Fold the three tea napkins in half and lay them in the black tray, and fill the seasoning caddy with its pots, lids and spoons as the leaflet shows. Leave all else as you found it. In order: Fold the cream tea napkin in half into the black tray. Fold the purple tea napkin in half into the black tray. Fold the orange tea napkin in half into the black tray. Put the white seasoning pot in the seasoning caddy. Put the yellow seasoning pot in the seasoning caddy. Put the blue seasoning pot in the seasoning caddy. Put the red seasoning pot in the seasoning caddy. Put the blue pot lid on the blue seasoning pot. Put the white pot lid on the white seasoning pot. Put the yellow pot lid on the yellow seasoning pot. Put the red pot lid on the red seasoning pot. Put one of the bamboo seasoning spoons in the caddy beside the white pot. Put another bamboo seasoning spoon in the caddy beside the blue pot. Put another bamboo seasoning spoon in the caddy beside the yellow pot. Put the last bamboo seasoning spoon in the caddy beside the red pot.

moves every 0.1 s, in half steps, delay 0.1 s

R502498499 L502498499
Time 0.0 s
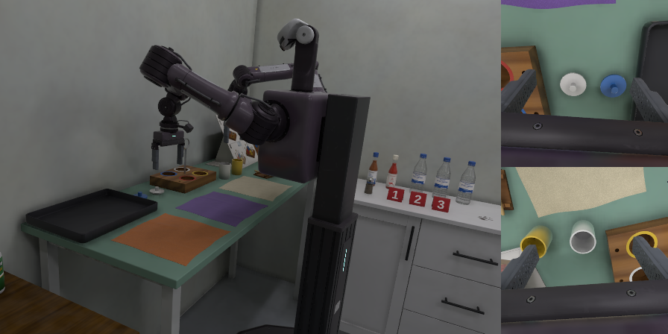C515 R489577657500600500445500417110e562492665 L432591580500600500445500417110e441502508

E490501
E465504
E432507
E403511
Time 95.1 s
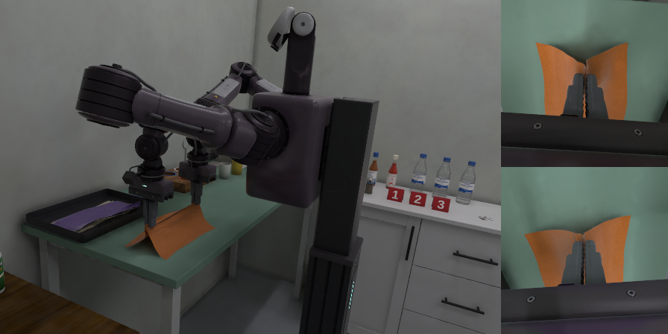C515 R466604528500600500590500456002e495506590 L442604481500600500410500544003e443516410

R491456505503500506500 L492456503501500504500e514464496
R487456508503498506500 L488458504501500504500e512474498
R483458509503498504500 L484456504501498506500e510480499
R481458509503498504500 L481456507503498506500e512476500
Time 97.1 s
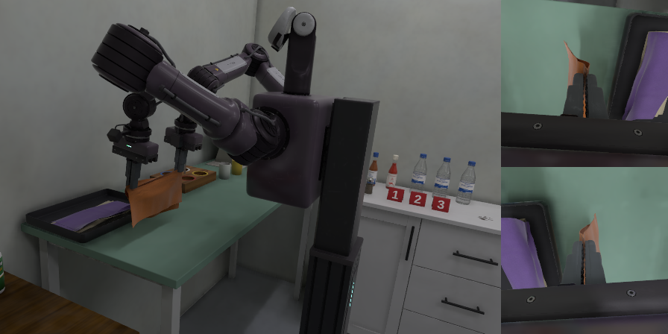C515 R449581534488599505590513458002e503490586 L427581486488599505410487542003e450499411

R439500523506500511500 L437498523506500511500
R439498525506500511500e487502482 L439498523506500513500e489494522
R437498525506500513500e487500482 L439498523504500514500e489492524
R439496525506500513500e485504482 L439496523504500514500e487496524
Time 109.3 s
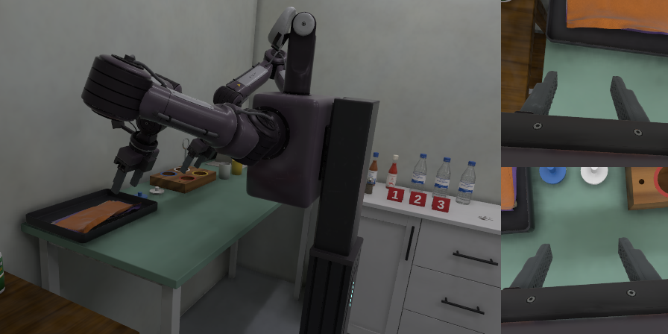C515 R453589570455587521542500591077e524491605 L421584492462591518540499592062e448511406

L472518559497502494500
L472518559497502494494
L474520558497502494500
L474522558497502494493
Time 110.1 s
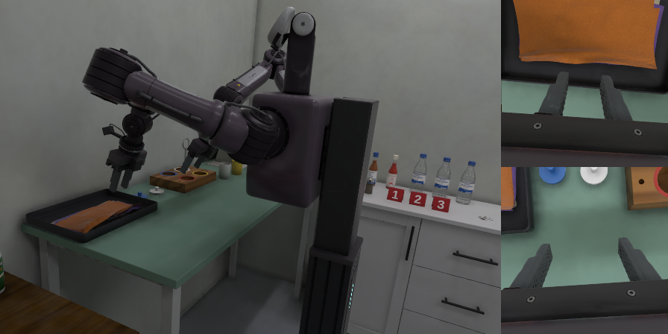C515 R453589570455587521542500591077e524491605 L408595518471595513542500591037e435508436

L476526554497500492500
L476528554497500492495
L476530554497500492500
L478530554497500492494
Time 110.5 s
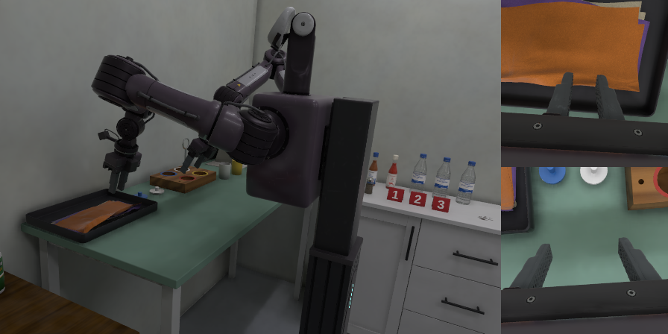C515 R453589570455587521542500591077e524491605 L402601530477597511542500591026e433511452

L478532554497500492500
L479532552497500492495
L481530547497500492500
L483526539497500494500
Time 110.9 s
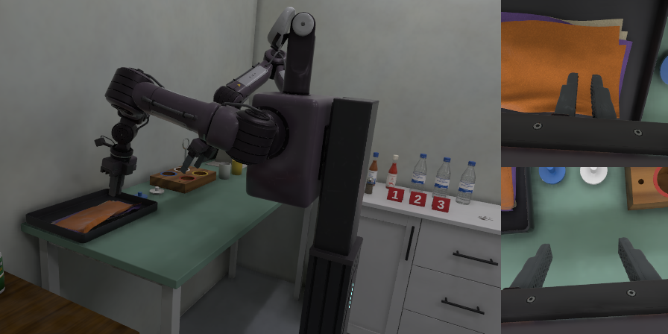C515 R453589570455587521542500591077e524491605 L397609542483598508542500591015e433517468

L488520528
L493512519500500498500
L497504508
hold
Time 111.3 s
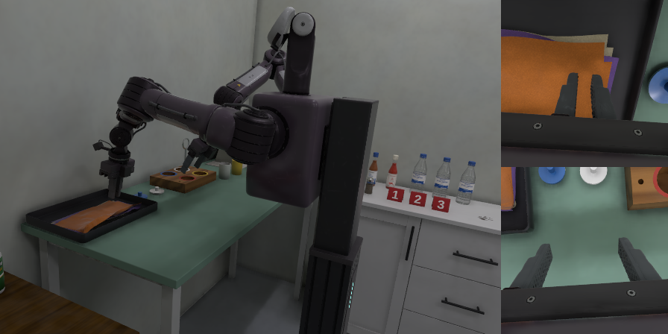C515 R453589570455587521542500591077e524491605 L394613549486599506542500591015e436522480

L501500496
hold
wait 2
L501498496
L501498494
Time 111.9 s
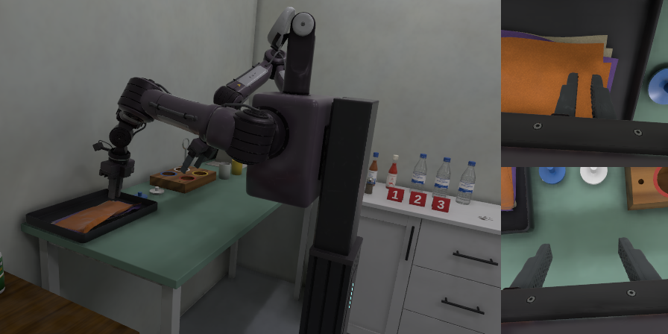C515 R453589570455587521542500591077e524491605 L394613549486599506542500591015e437523480

hold
hold
hold
L502504498
L500512498
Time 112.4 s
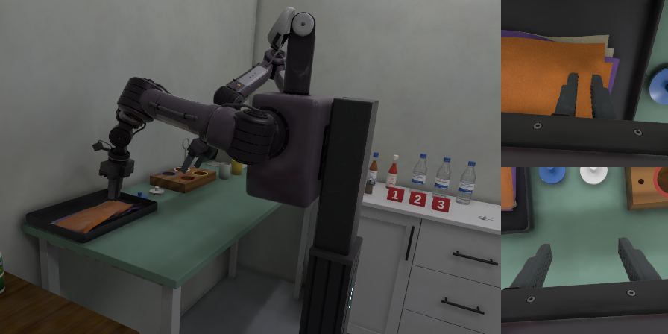C515 R453589570455587521542500591077e524491605 L394613548486599506542500591015e436522480

L498516498
L498514498
L498512498500502500500
L499512496
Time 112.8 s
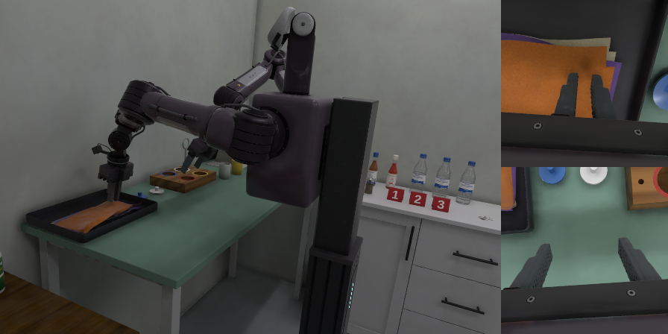C515 R453589570455587521542500591077e524491605 L393616548486599506542500591015e436524481

hold
L502500498
hold
L502498498
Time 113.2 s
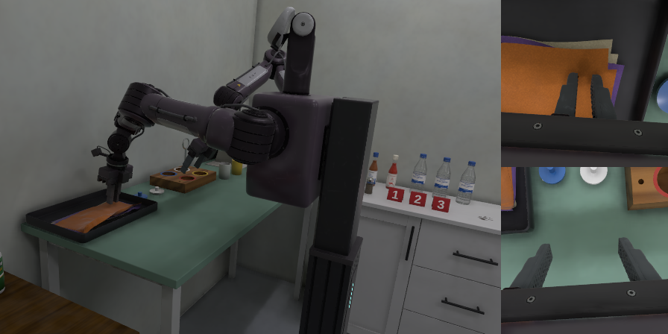C515 R453589570455587521542500591077e524491605 L393618548486599506543500590015e437526481

hold
L502500498
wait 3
L501500496
hold
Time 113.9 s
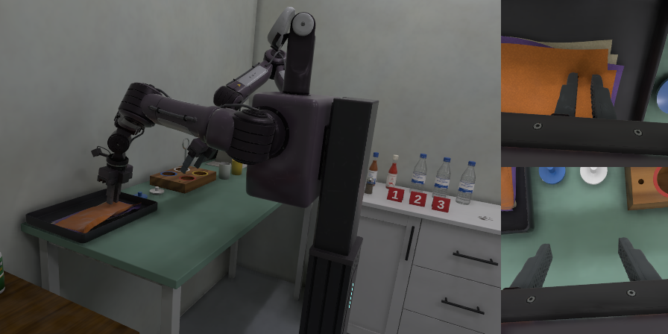C515 R453589570455587521542500591077e524491605 L392618548486599506543500590015e437526481

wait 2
L502500498
hold
L506500497
L508500499
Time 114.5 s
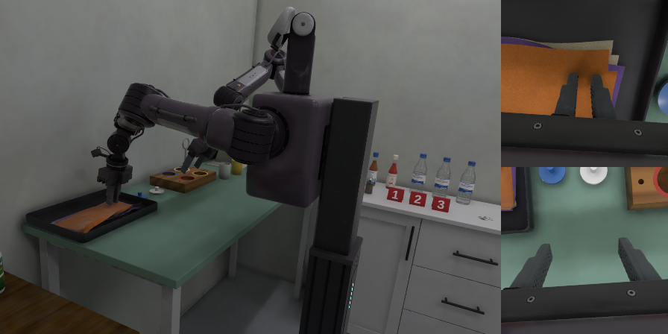C515 R453589570455587521542500591077e524491605 L392618548486599506543500590015e437526481

L508500499
L508500497
L508500497
L508500499
